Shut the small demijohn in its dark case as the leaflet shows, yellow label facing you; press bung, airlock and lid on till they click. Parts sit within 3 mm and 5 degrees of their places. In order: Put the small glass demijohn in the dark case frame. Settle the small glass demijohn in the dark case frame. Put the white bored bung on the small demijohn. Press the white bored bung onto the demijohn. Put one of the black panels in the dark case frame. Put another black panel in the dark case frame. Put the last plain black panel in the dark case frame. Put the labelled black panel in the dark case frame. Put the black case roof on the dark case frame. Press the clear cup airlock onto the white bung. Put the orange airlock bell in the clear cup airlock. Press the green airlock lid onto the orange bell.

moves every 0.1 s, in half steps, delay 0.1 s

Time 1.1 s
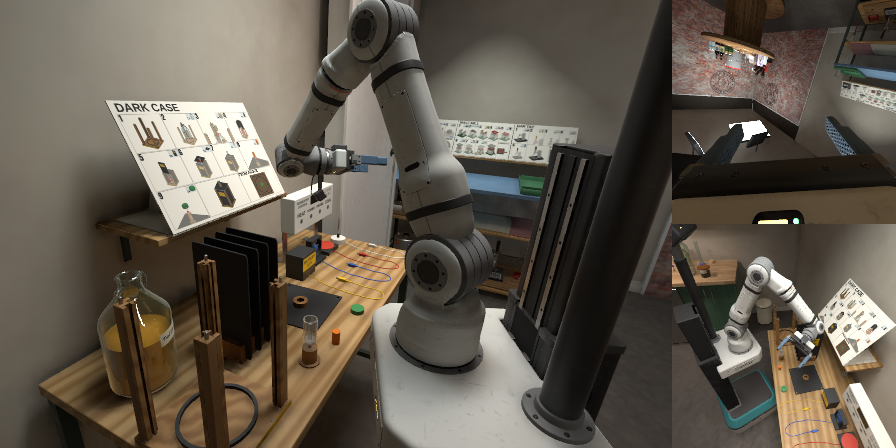C519 R528541482595507530470533589110e519473415

hold
B500500497
B500500489
B500500477
R502500501 B500500462
B500500448
R502500501 B500499433
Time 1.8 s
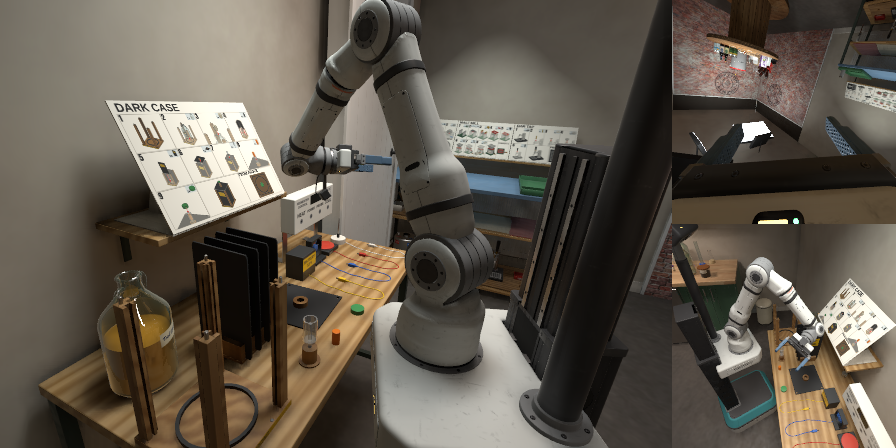C519 R534541484597507524475533591110e521473417

B500499420
B501499409
R502500501 B501498400
B501498392
R503500497500502500500 B500498385
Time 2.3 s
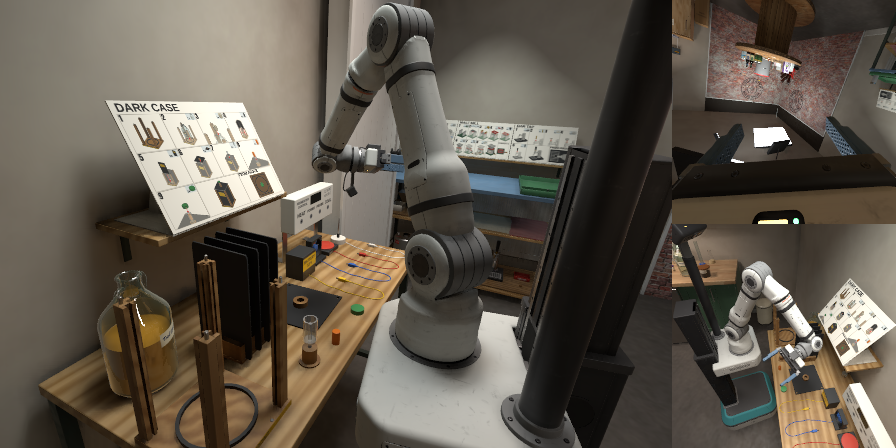C519 R558541487600507502496533594110e531473425

B501495384
B501496386
B499497386
B501493392
R499502508 B501491400
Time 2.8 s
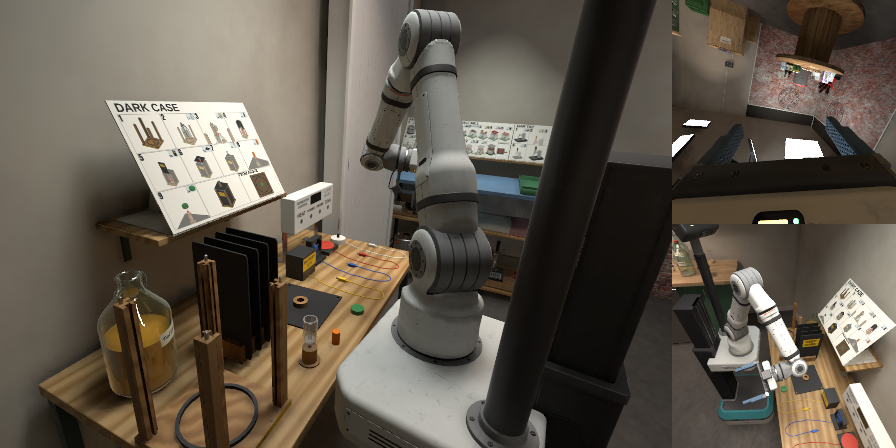C519 R591541483595507470526533591110e545473434

B499494411
B499493417
B500490430
R499506515 B498492441
B499492449
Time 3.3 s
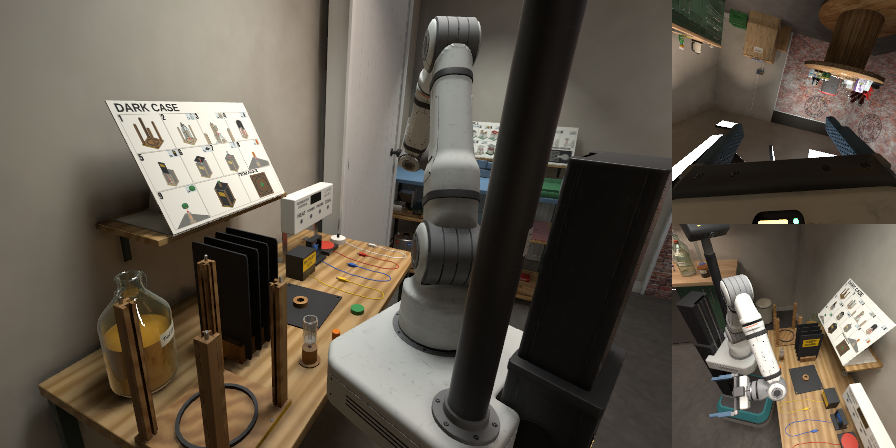C519 R612541475587507451545534583110e557474436

B501489465
B500490478
R496500499500498500500 B495490486
R496498494 B486490490
R503500499 B475491490
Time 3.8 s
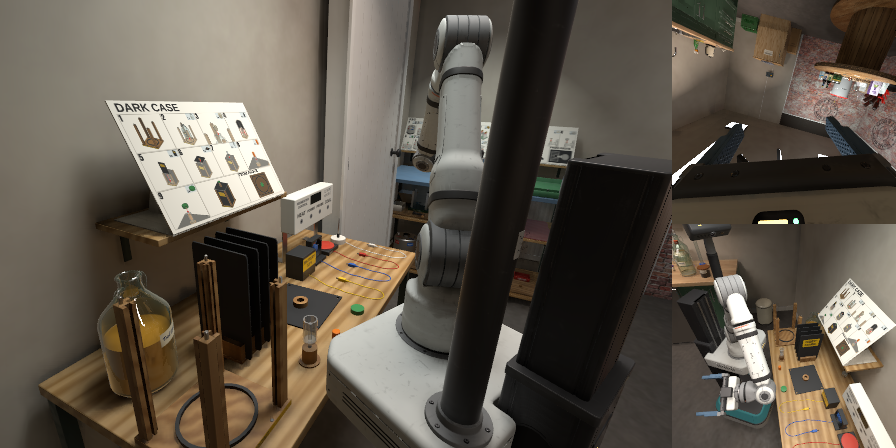C519 R617541470585507448547533582110e561473433

B465492487
B457493485
B453494484
B451495483
B454495483
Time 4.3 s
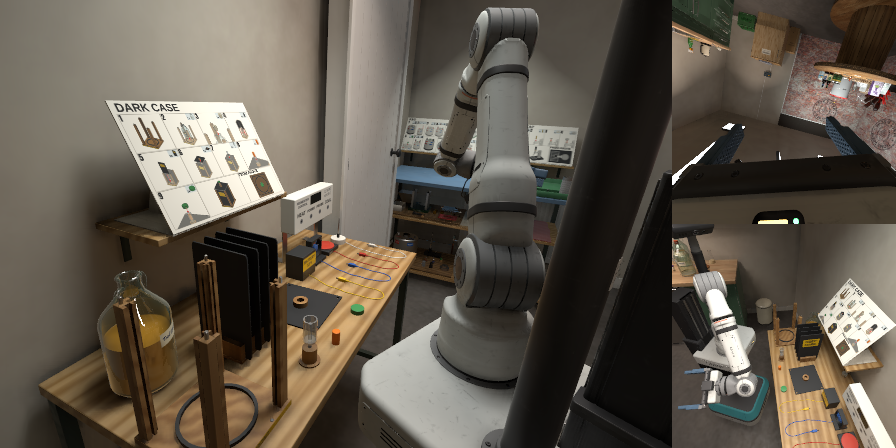C519 R631541453586507449546534582110e575473416

B459496483
B467496482
B478496482
hold
hold
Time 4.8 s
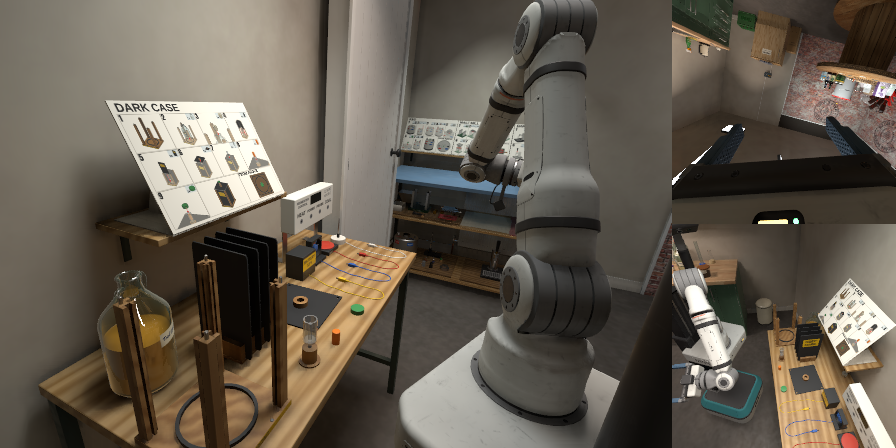C519 R642541441585507448547533582110e586473404

hold
hold
hold
hold
hold
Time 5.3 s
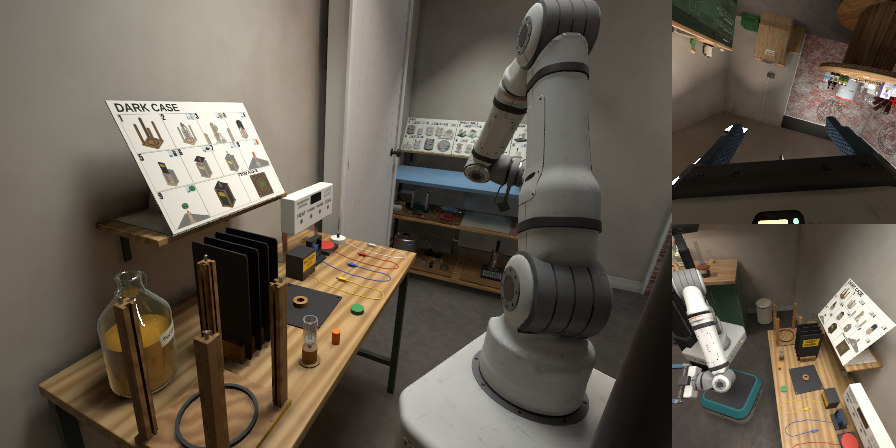C519 R643541441585507447548534581110e586473404

hold
hold
hold
R471502493511494498500 B500500500
R439504485522488498500
R408506478536480496500
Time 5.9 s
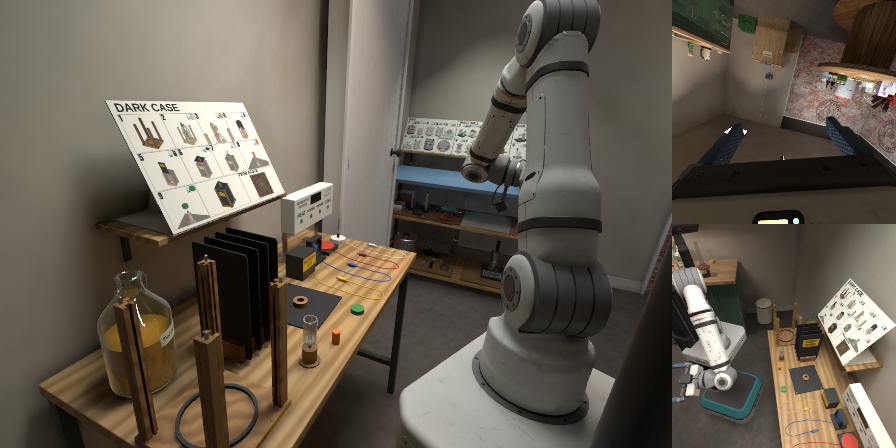C519 R638542439587510451545527585110e583471400

R389508477543476499500
R379510475546472503500
R378510473547470505500
R381510474547468507500
R382510479545468511500
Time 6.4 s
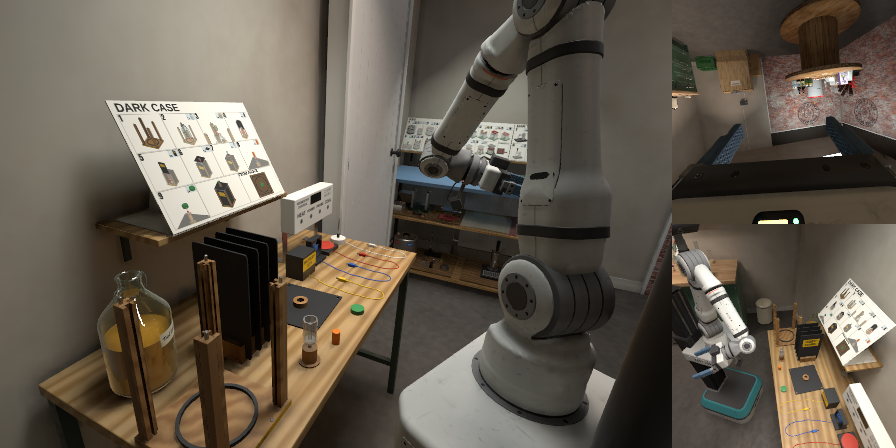C519 R607544433595525483520490597110e574465379

R382510479541466516500
R384510479540464519495
R385510482536464522500
R384510484536462524489
R380510482532462527500
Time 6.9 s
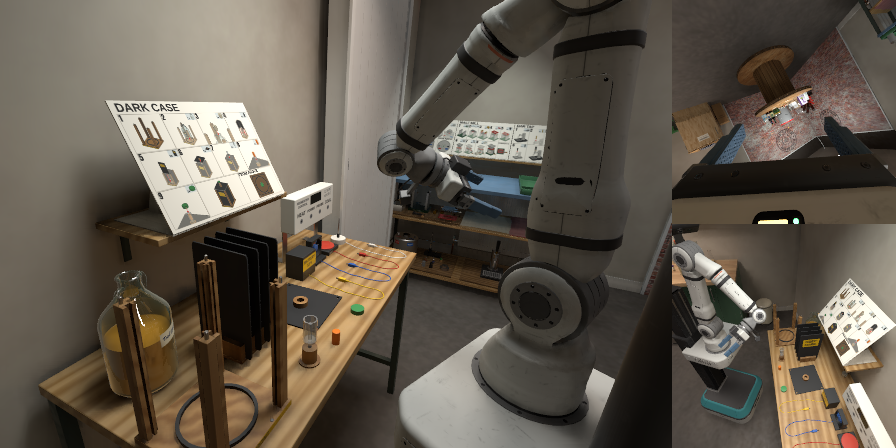C519 R577546427588540525493457590099e576462363

R379510482529462530490
R374512482525464535500
R370514482522464538488
R364514480519466541500
R358514478515468544490
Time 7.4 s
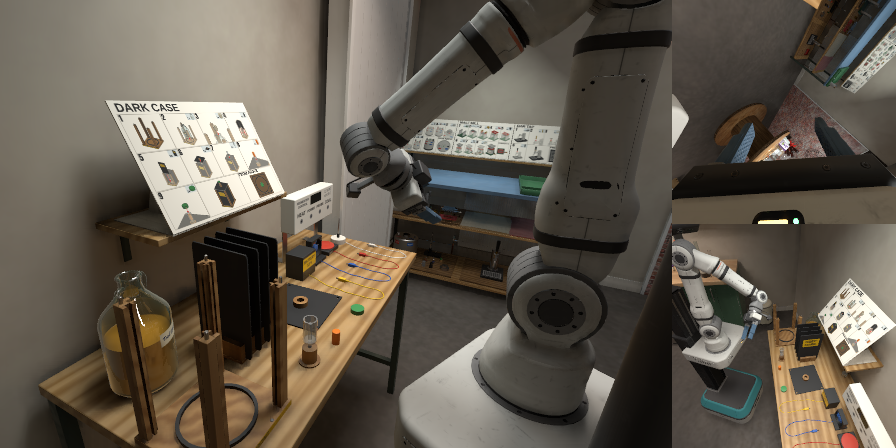C519 R544550422560553561484434573079e579462359

R355514477510472547500
R354514474507476548496
R354514472503480548500
R352516472499484547500
R352514472495490547500
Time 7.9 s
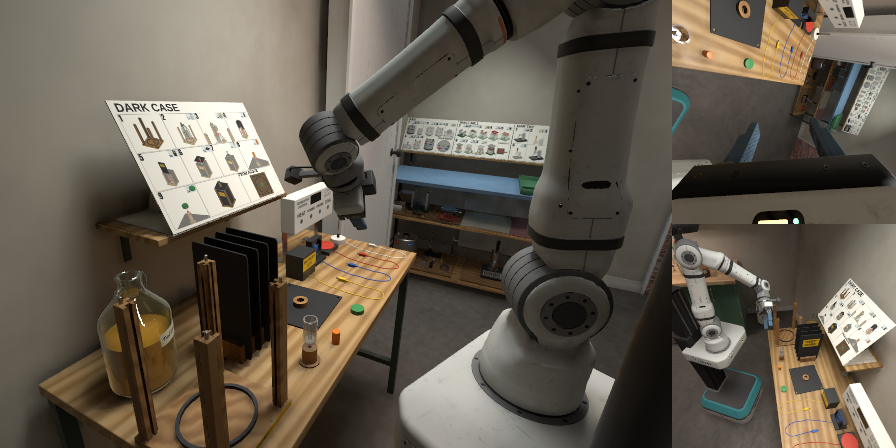C519 R507553415522566572499426567066e571463360

R352514472491494546500
R355512470487498544500
R357514471486502544500
R357516471484504541500
R357520471481506540500
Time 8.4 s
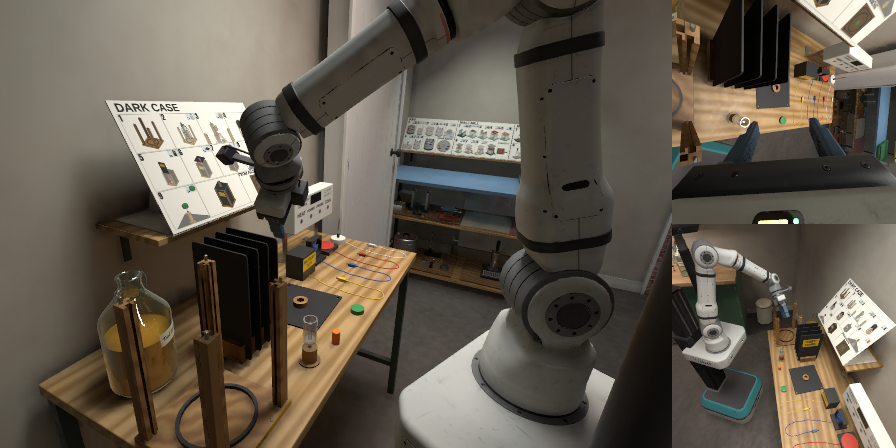C519 R471557406495576565526438574066e554466361

R358524474479510539500
R359530476477514538500
R361538477475516538500
R364546480473518537500
R369550484472520534500
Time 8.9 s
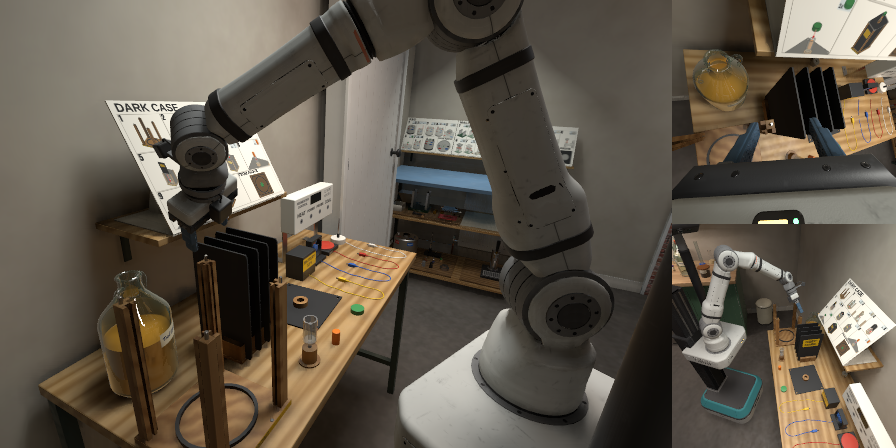C519 R435566399476583550552467579066e532475363

R374554488471520532500
R388552491473520526500
R405548496477518521500
R432536498483512517500
R456524498489508511500
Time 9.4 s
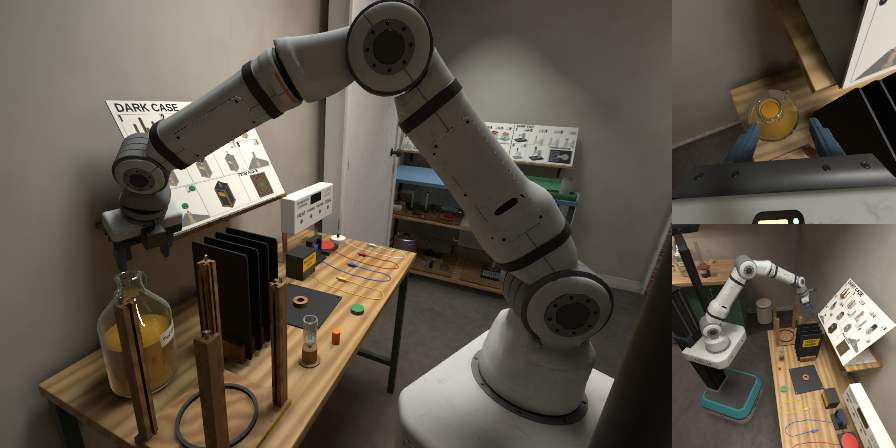C519 R409579396466587537569496572066e513488367

R478510500495504507500
hold
hold
hold
R494514504
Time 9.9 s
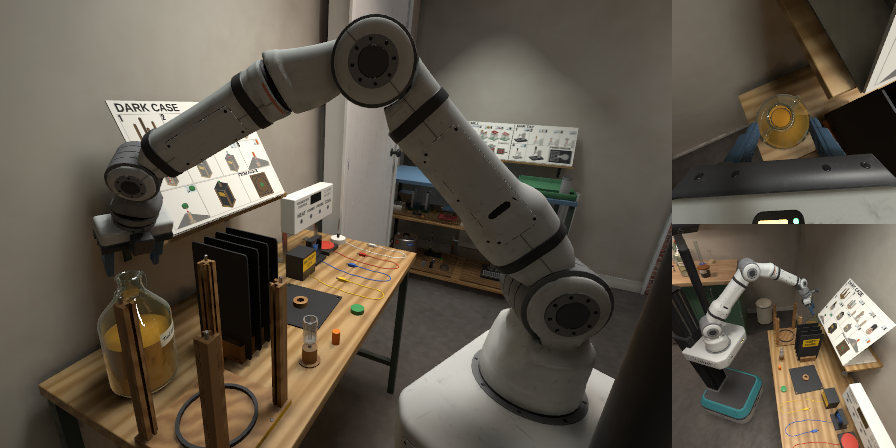C519 R406580396464587535570500571066e512490367

R486526508
R482536513
R482538513
R486534510
R488526508
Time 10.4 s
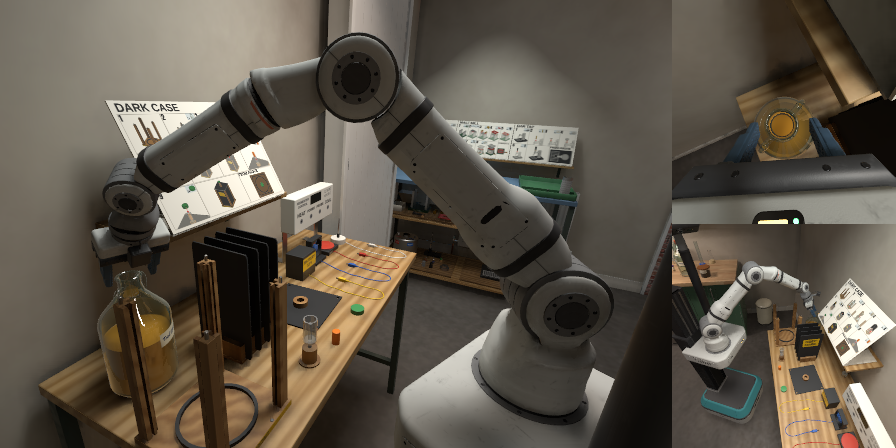C519 R402588399465587535570500571066e506496369

R494514504
R497504501
hold
R500500500500500500465
hold
hold
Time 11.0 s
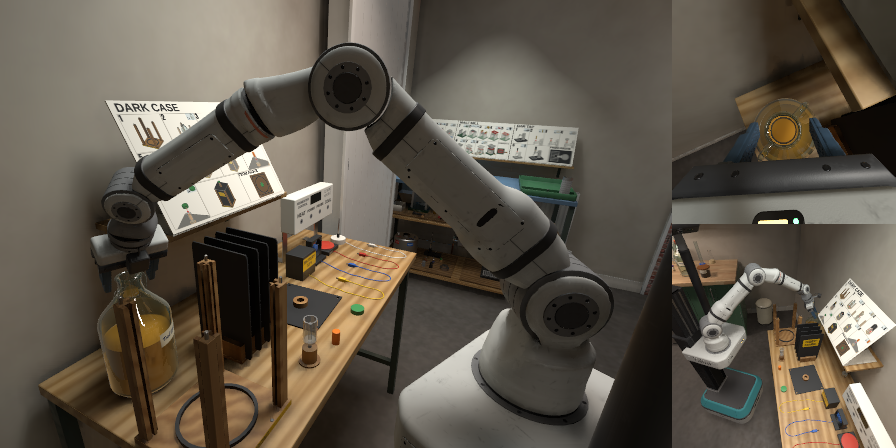C519 R402590399464587535570500571066e505497369

hold
hold
hold
hold
hold
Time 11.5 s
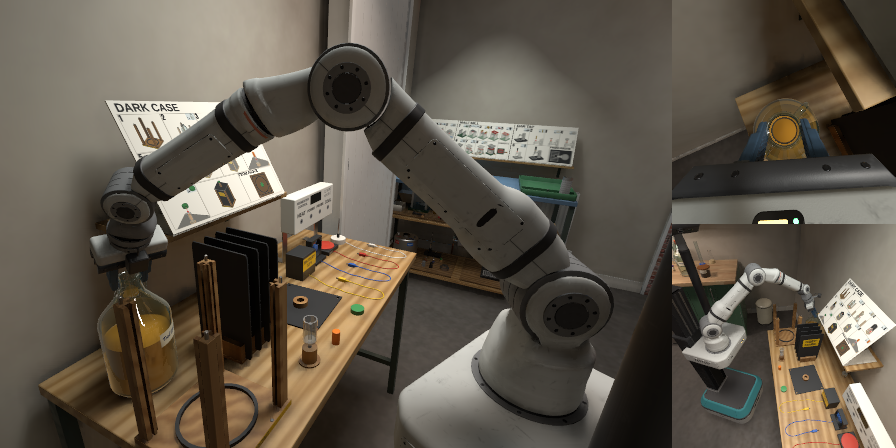C519 R401590399464587535570500571042e505497369

hold
hold
R502478501
R503456499
R505418493499502502500
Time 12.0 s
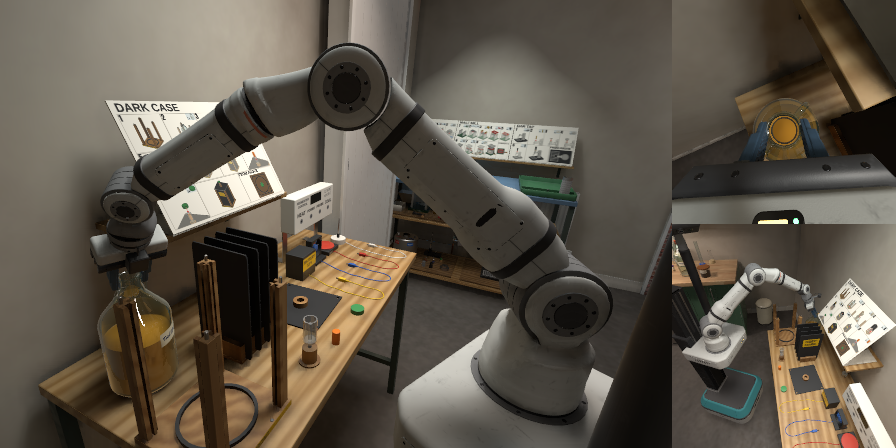C519 R401589399466587535570499571042e506497369

R506384483500504504500
R513362473501506503500
R514366469500506500500
R514372469500508500500
R514378473499508502500
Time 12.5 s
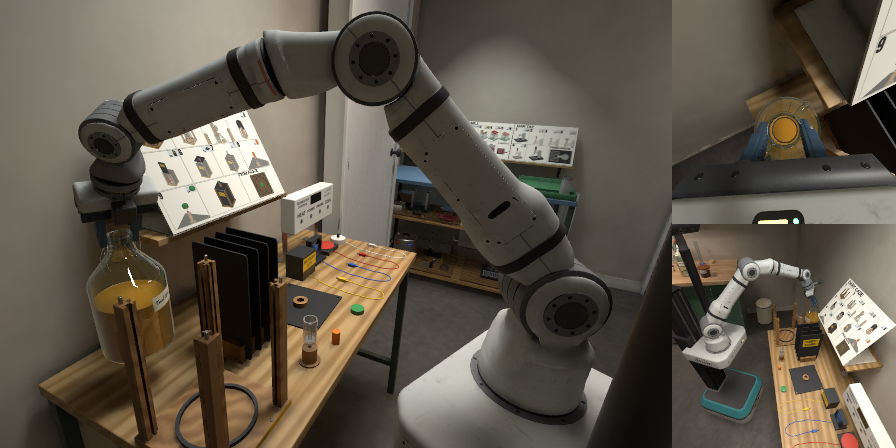C519 R404561394468588536574500567041e513488365

R513378477501508503500
R513376482501508503500
R514376486501510503500
R515386493502510501500
R520376493502512501500
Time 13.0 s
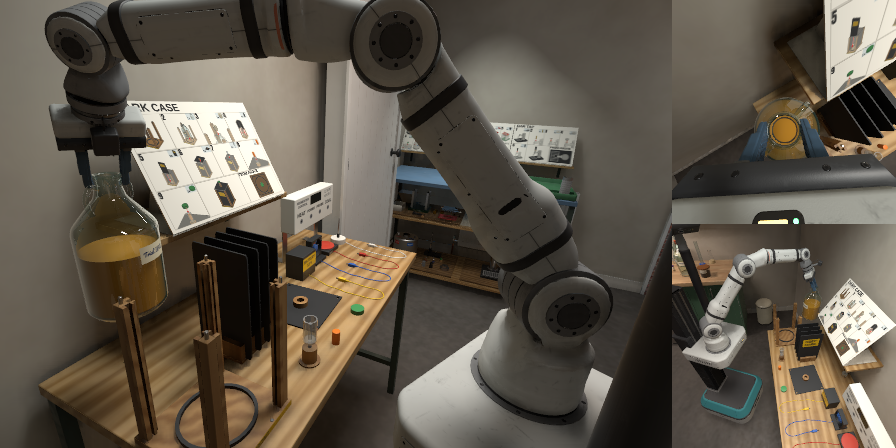C519 R406533390471588538579500561042e517485363

R527374491502512501500
R540390485501512503500
R560398478501512503500
R580416469500512500500
R597436460502512501500
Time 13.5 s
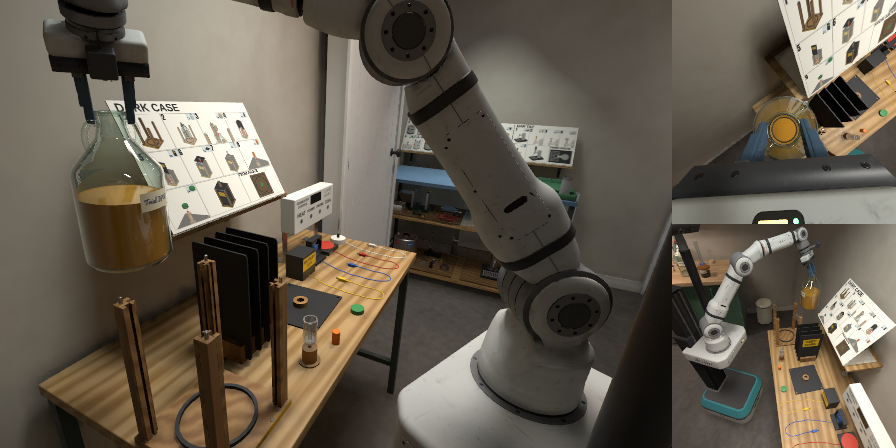C519 R417508386475588541586500552042e523480360

R607472455502510501500
R605492454501508503500
R602512457499506502500
R595528459502508501500
R572554468502510501500
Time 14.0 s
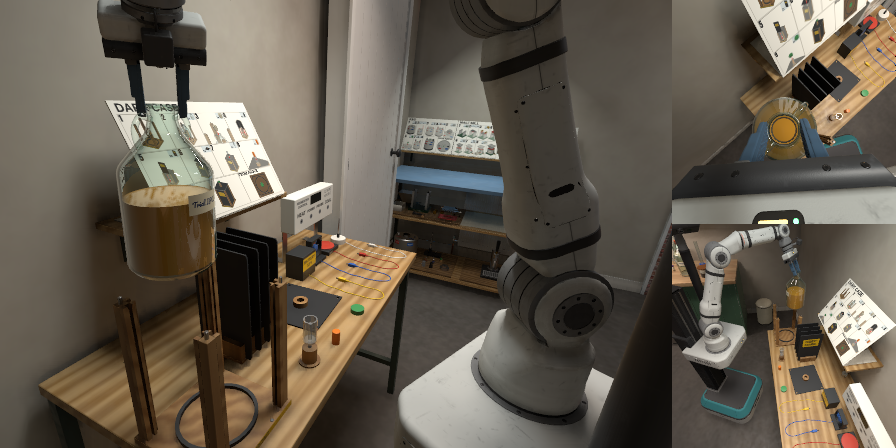C519 R443511376478588543589500545042e549467357

R550578476502510501500
R528592487502510501500
R514596492502510501500
R504596495501510503500
R504596495502508501500
